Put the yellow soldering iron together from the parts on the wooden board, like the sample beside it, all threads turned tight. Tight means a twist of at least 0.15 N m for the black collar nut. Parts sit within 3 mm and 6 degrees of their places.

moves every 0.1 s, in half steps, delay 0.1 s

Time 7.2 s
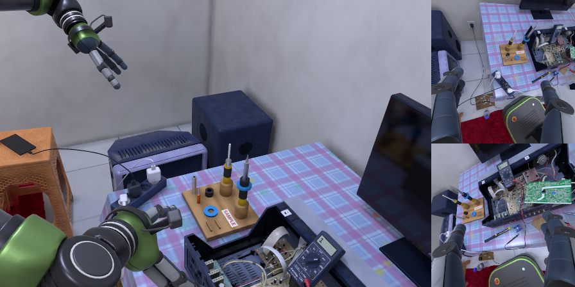C535 R494624351554572544532530410126t500425646i512574647m488574647e396538323 L443605475561579498515486402126t500575645i512426647m488426647e362540419

B548491494
B542492495
B536493495
B529494496
B520495497
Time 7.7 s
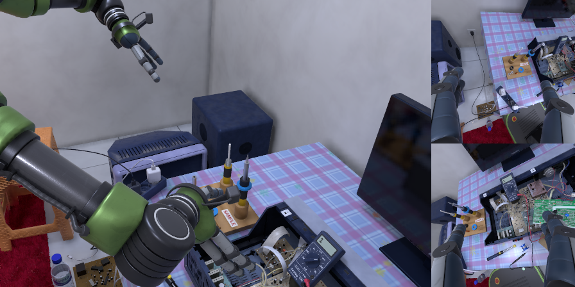C535 R512624362556572542530530410126t500425646i512574647m488574647e417538336 L463606487561579496513485402126t500575645i512426647m488426647e384540430

B511497498
hold
hold
hold
hold
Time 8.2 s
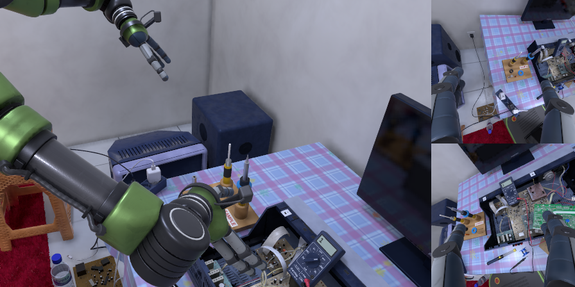C535 R517623362556571542530530410126t500425646i512574647m488574647e422538339 L469605487561579496512486402126t500575645i512426647m488426647e389540432

hold
hold
hold
hold
hold
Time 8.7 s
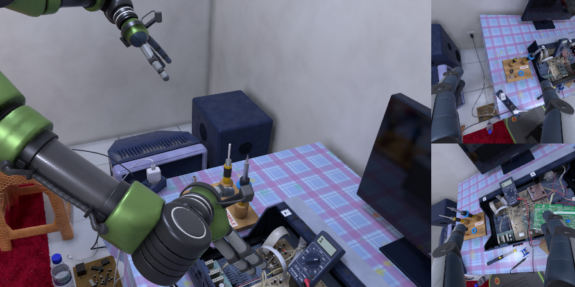C535 R517624363556571542530530410126t500425646i512574647m488574647e422538339 L469605488561579496512486402126t500575645i512426647m488426647e389540433

hold
hold
R500502496
hold
R497502496
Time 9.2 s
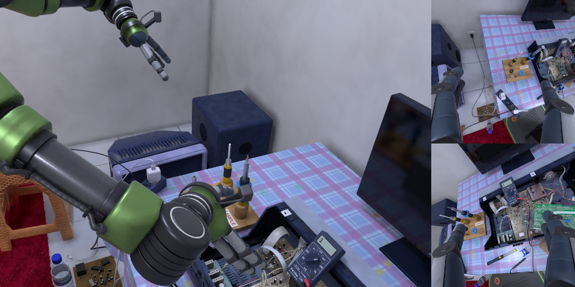C535 R517624363556571542530530409126t500425646i512574647m488574647e422538339 L469605488561579496512486402126t500575645i512426647m488426647e389540433

hold
hold
hold
hold
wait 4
R502500501499498502500t500506500i500494500m500494500 L499496497501500498500t500493500i500507500m500507500
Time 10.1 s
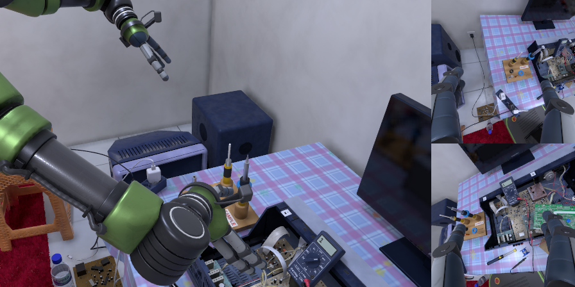C535 R517624363556571542530530410126t500425646i512574647m488574647e422538339 L469605488561579496512486402126t500575645i512426647m488426647e389540433

R503500506498494504500t500512500i500488500m500488500 L499490497502498496500t500488500i500512500m500512500
R509502518498486508500t500511500i500489500m500489500 L499480497503498495500t500488500i500512500m500512500
R515502528496480512500t500511499i500490499m500490499 L499470497504496493500t500489500i500511500m500511500
R520502544494472515500t500511499i500489499m500489499 L502458496507496490500t500489500i500511500m500511500
R522500557491464518500t500511500i500489500m500489500 L501448494509494487500t500489500i500511500m500511500
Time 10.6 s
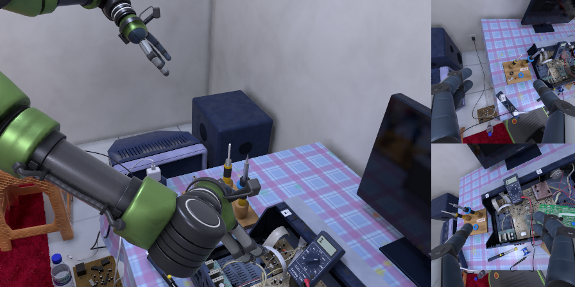C535 R518624367549574545535530411103t500440646i512559647m488559647e424539336 L469601488564577498513487402102t500560646i512441647m488441647e388541431

R522496570489460521500t500512500i500488500m500488500 L501440494510494485500t500489500i500511500m500511500
R521492579486458522500t500513500i500487500m500487500 L499434493509494482500t500489498i500511497m500511497
R519486589483458520500t500512500i500488500m500488500 L500430491509494482500t500489494i500511493m500511493
R515482596481458519500t500512500i500488500m500488500 L497428489510494481500t500488488i500512487m500512487
R509476607477458517500t500512500i500488500m500488500 L496424486510494481500t500490490i500508493m500508493
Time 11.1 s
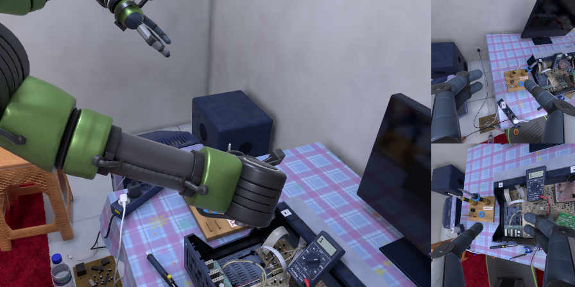C535 R522623382525584547555528421066t500458645i512541647m488541647e438542330 L470588487571570506516492402066t500543642i512459642m488459642e384542424

R504472613475460518500t500512500i500488500m500488500 L494422486510494481500t500493499i500504500m500504500
R493466621474460516500t500512500i500488500m500488500 L493420483510494481500t500498496i500502496m500502496
R485460623473462513500t500512500i500488500m500488500 L492420480509494482500t500498499i500502499m500502499
R474454626472464510500t500512500i500488500m500488500 L490420477509496482500t500490495i500507497m500507497
R466450629471468507500t500503499i500498499m500498499 L490422477509496482500t500500496i500501496m500501496
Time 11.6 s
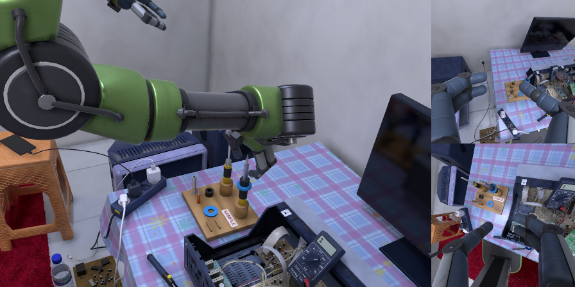C535 R521617406504594535572521434031t500476646i512524647m488524647e455542333 L469572484579560514520497402050t500534634i512467635m488467635e379543416

R457446629472470506500t500511497i500492498m500492498 L489430478508498484500t500499499i500501499m500501499
R450442625474472502500t500502500i500498500m500498500 L490442481505498487500t500494497i500505498m500505498
R439440619475476500500t500510497i500492498m500492498 L491456486504498488500t500501500i500499500m500499500
R433438614477478497500t500499501i500500501m500500501 L492472489t500496497i500503498m500503498
R427438608480480496500t500504499i500497499m500497499 L495484493t500505499i500497498m500497498
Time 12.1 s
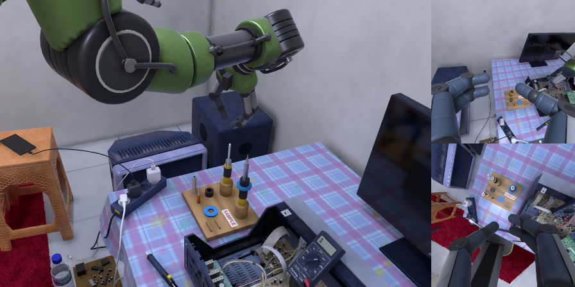C535 R512606431497599515584511447013t500486644i512516645m488516645e467540347 L468559481584551519522500402041t500528631i512471633m488471633e376542410

R424440600482482495500t500510497i500492498m500492498 Li500498498m500498498
R430446585484486496500t500499500i500500501m500500501
R438454569486488497500t500503499i500496499m500496499
R454466548490492497500t500492503i500504502m500504502
R467476532495494497500
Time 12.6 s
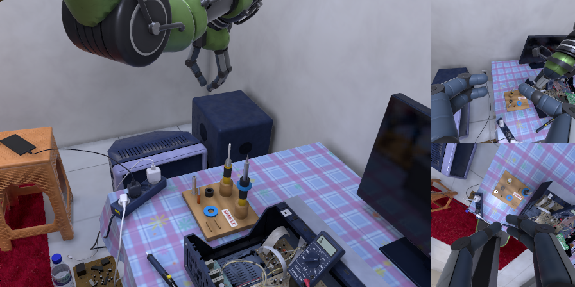C535 R498595449499600502590502456006t500489643i512512645m488512645e469535362 L468558480584550519522500402046t500532630i512469631m488469631e376542409

R481488515
hold
hold
hold
hold
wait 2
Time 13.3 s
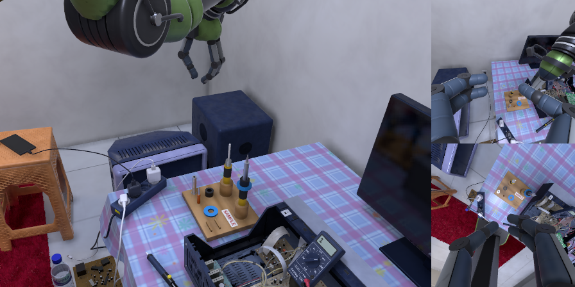C535 R495592453500600500590500457015t500484645i512515646m488515646e469534366 L468558480584550519522500402046t500532630i512469631m488469631e376542409

R498500495 L498502495
R497500494 L497502494
hold
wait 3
R499502497 L498502499
R499508497e516494522 L499508497e511508522
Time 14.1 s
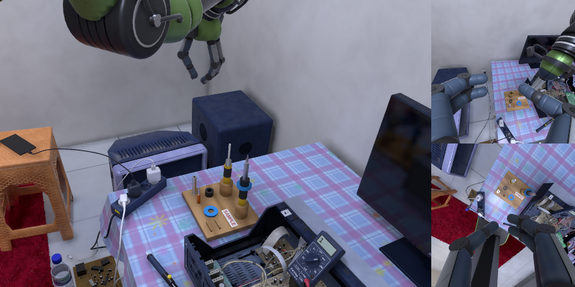C535 R495592452500600500590500457015t500484645i512515646m488515646e469534366 L468558480584550519522500402046t500532630i512469631m488469631e375542408

R499516497e516504522 L499516497e509518521
R499526497e516514522 L497526496e509528521
R497536496e514526521 L497536496e509538521
R497546496e514534521 L498546499e509548521
R497556496e514540521 L498556499e509554521
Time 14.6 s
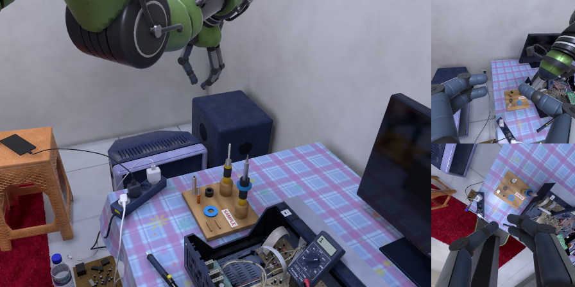C535 R495597452500600500590500457015t500484645i512515646m488515646e469538366 L467562480584550519522500402046t500532630i512469631m488469631e375546408

R499564497e516542522 L498564499e510556519
R499566497e516542522 L499566497e509556518
R499560497e514542521 L497562496e509556518
R499556497500500500500e514542521 L497558496e509556518
R499554497e514544521 L497556496e510556519
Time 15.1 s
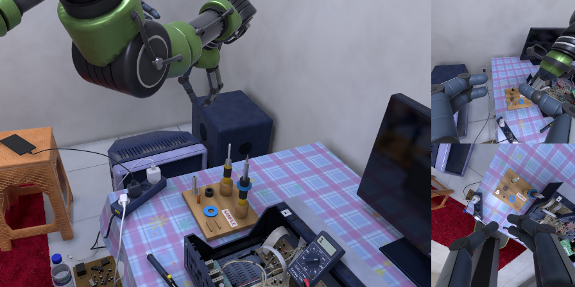C535 R495609452500600500590500457015t500484645i512515646m488515646e469548366 L468575480584550519522500402046t500532630i512469631m488469631e375556408

R497554496e514544521 L499556497e509558521
R497556496e513544518 L499556497e509558521
R499554497e513544518 L499554497e509556521
R499556497e513544518 L499556497e510556519
R499554497e513544518 L499554497e510556519
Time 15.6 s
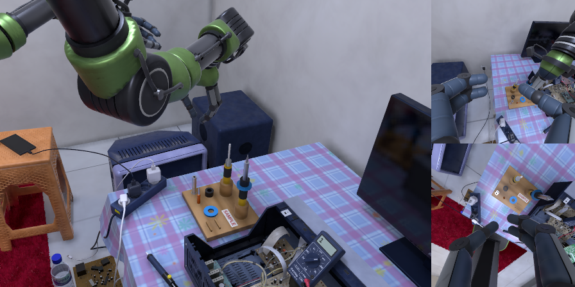C535 R495620452500600500590500457015t500484645i512515646m488515646e469559366 L468586480584550519522500402046t500532630i512469631m488469631e375568408

R499554497e513544518 L498554499e510556519
R497552496e513544518 L498552499e510556519
R499556497e513544518 L498556499e509556518
R497556496e513544518 L499556497e509556518
R498554499e513544518 L497556496e509556518
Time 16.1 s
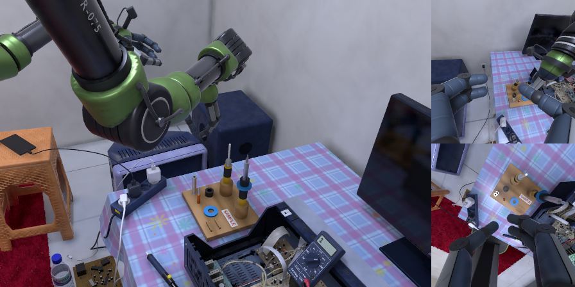C535 R495632452500600500590500457015t500484645i512515646m488515646e469570366 L468597480584550519522500402046t500532630i512469631m488469631e376579409

R498556499e513544518 L497556496e509556518
R498554499e513544518 L497556496e509556518
R497554496e511546517 L499554497e509556518
R499554497e511546517 L499556497e509556518
R499556497e512546515 L498556499e509556518
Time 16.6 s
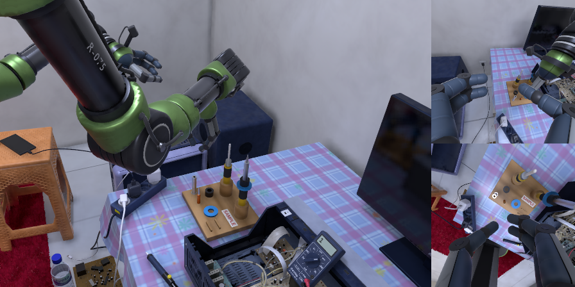C535 R495642452500600500590500457015t500484645i512515646m488515646e469581366 L467607480584550519522500402046t500532630i512469631m488469631e376590408

R499554497e511546517 L498554499e509556518
R499554497e512546515 L498554499e509556518
R499556497e512546515 L499556497e509556518
R497556496e512546515 L499556497e508556515
R499556497e512546515 L499556497e508556515
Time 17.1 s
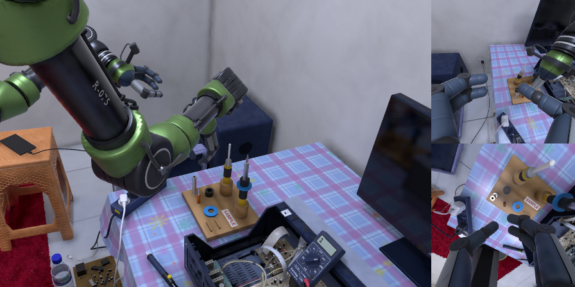C535 R495654452500600500590500457015t500484645i512515646m488515646e469593366 L467619480584550519522500402046t500532630i512469631m488469631e376601409

R499556497e512546515 L499556497e508556515
R499556497e512546515 L499556497e508556515
R499556497e512546515 L498556499e508556515
R499554497e510546515 L498554499e508556515
R499550497e510546515 L498550499e508556515
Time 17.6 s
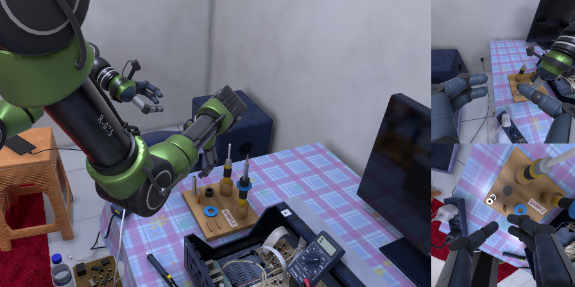C535 R495665452500600500590500457015t500484645i512515646m488515646e469604366 L468631480584550519522500402046t500532630i512469631m488469631e376612409

R498542499e510546515 L499542497e509556518
R496532498e510536515 L499532497e509546516
R496522498e510522515 L499522497e508532515
hold
R499506497
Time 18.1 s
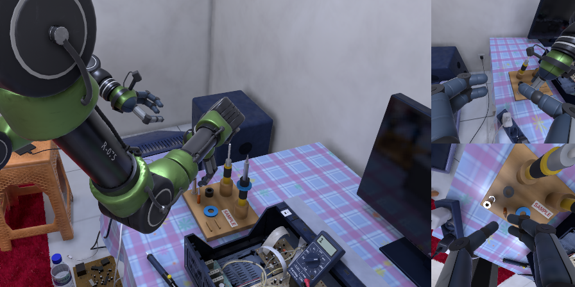C535 R495672452500600500590500457015t500484645i512515646m488515646e469614367 L468638480584550519522500402046t500532630i512469631m488469631e376622409

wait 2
R499506497
R499514497
R499528497
R501542498
R501554498
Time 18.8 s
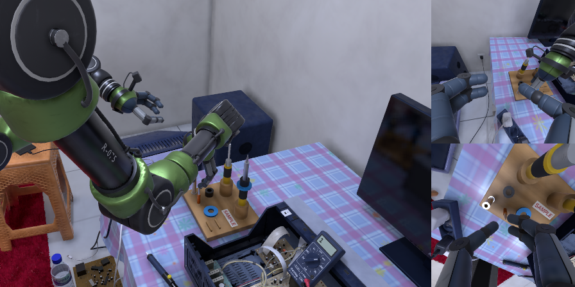C535 R495674452500600500590500457015t500484645i512515646m488515646e469614367 L468638480584550519522500402046t500532630i512469631m488469631e376623409

R501558498
R499554497
R497544496
R496532498
R498520499
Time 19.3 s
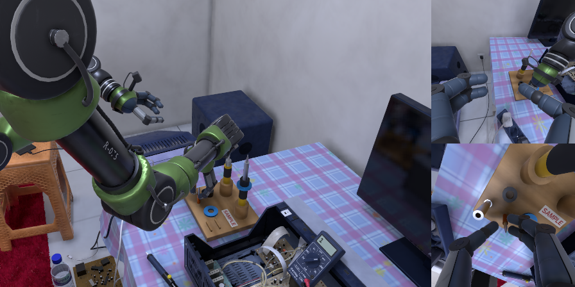C535 R495685452500600500590500457015t500484645i512515646m488515646e470613368 L468638480584550519522500402046t500532630i512469631m488469631e376623409

hold
hold
R499502497
Rt500503500i500496500m500496500
Rt500504500i500495500m500495500
Rt500504500
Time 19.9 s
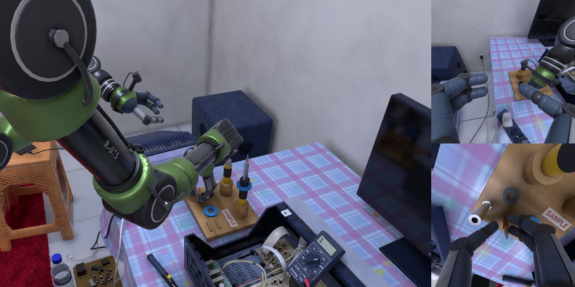C535 R495687452500600500590500457014t500484645i512515647m488515647e470613368 L468638480584550519522500402046t500532630i512469631m488469631e376623409

Rt500504500i500495500m500495500
Rt500504500i500495500m500495500
Rt500504500i500495500m500495500
Rt500504500i500495500m500495500
Rt500501500i500499500m500499500
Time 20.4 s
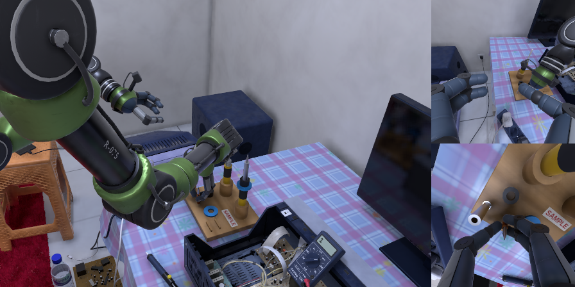C535 R495688452500600500590500457002t500490645i512508647m488508647e470613368 L468638480584550519522500402046t500532630i512469631m488469631e376623409

Ri500499499m500499499
Rt500500499m500500499
Rt500503499i500497499m500498499
hold
hold
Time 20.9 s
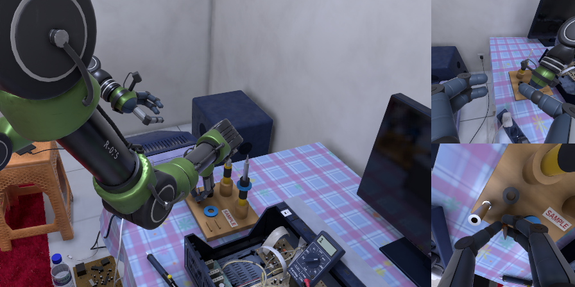C535 R495688452500600500590500457000t500491645i512507646m488507646e470613368 L468638480584550519522500402046t500532630i512469631m488469631e376623409

R499496497
R499490497
R496480495 L499502497
R493472492 L500504496501498503500
R487462482 L507512488498496508500
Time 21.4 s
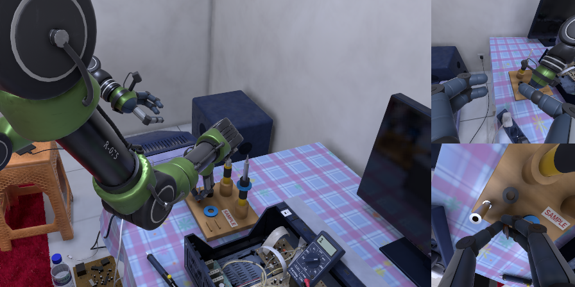C535 R495686452500600500590500457000t500492645i512505646m488506646e470613368 L468638480584550519522500402046t500532630i512469631m488469631e376623409

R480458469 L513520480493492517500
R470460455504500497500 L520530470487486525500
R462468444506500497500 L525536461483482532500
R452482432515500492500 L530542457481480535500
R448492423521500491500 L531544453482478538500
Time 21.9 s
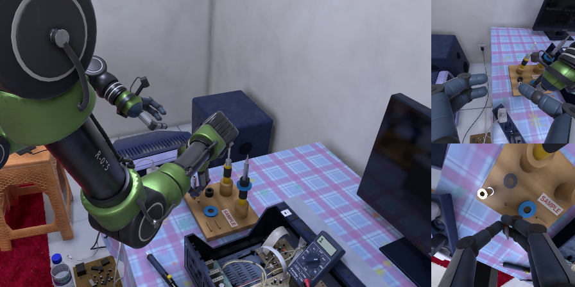C535 R491678446501600502590500457000t500492645i512505646m488506646e465618359 L470643476576561521529497404046t500532630i512469631m488469631e375623408

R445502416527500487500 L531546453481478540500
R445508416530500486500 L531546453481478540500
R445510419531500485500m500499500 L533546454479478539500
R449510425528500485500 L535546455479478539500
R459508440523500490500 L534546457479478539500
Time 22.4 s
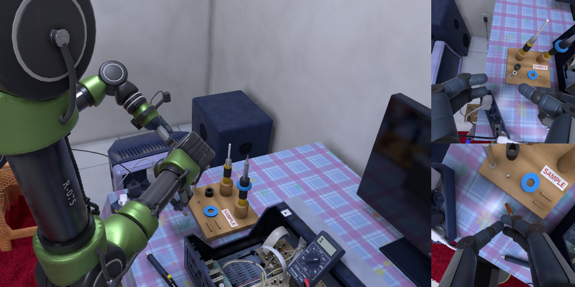C535 R482678432508598518590500457000t500493645i512505646m488505646e452623333 L476651468555580521543495410046t500532630i512469631m488469631e376623412

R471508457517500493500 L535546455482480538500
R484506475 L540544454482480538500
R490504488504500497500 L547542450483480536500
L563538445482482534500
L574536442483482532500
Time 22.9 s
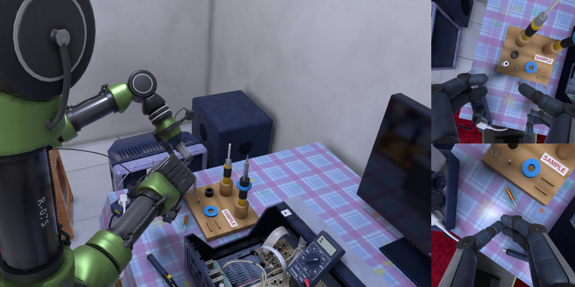C535 R475679423514594531590500457000t500493645i512504646m488505646e445622319 L484662458526595515558497419046t500532630i512469631m488469631e385623419

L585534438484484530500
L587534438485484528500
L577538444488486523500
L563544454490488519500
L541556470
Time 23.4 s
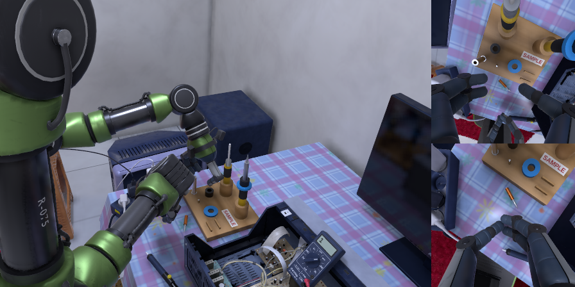C535 R475679423515594531590500457000t500493645i512504646m488505646e445622319 L500669446503600506568502426047t500532630i512469631m488469631e404619424

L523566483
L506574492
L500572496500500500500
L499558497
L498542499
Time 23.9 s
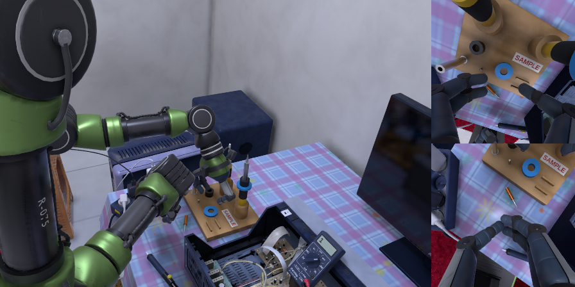C535 R475679423515594531590500457000t500493645i512504646m488505646e445622318 L506683442497600503570504429047t500532630i512469631m488469631e411617425

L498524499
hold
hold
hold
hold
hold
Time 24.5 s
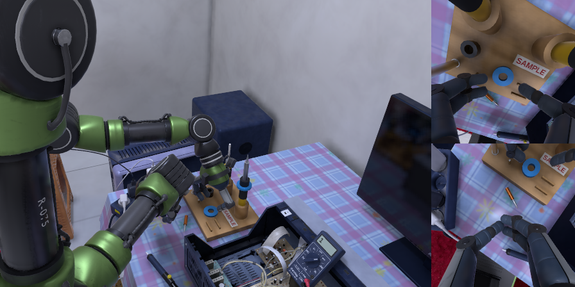C535 R475679423515594531590500457000t500493645i512504646m488505646e445622318 L506688442497600503570504429047t500532630i512469631m488469631e412616426

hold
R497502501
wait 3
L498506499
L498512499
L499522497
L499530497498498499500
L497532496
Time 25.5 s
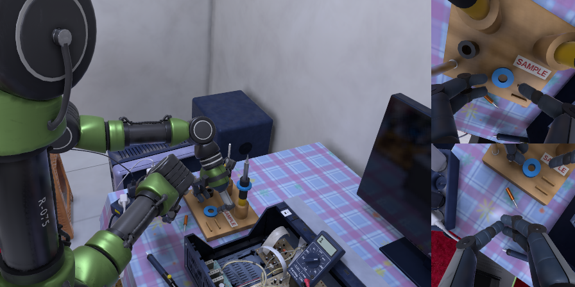C535 R475679423515594531590500457000t500493645i512504646m488505646e445622319 L506690442497600503570504429047t500532630i512469631m488469631e413616426

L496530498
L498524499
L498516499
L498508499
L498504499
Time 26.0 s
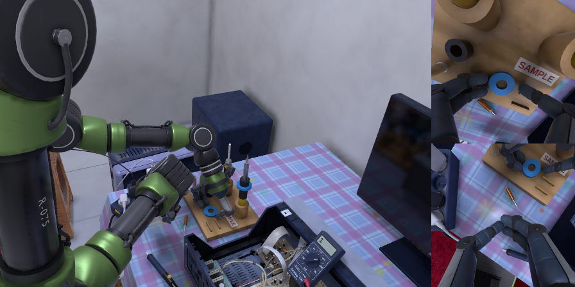C535 R475679423515594531590500457000t500493645i512504646m488505646e445622319 L506695442498600502570503429047t500532630i512469631m488469631e414615426

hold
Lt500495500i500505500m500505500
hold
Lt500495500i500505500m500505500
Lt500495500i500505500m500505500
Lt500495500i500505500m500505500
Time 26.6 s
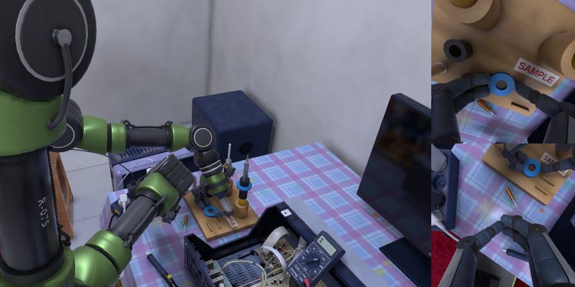C535 R475679423515594531590500457000t500493645i512504646m488505646e445622319 L506695442498600502570503429037t500527630i512474631m488474631e414615426

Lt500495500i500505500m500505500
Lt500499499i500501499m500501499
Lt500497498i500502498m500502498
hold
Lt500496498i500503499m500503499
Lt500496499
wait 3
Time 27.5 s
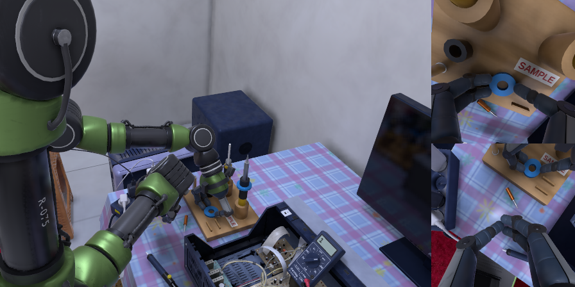C535 R475679423515594531590500457000t500493645i512504646m488505646e445622319 L506696442498600502570503429032t500524629i512475631m488475631e414615426

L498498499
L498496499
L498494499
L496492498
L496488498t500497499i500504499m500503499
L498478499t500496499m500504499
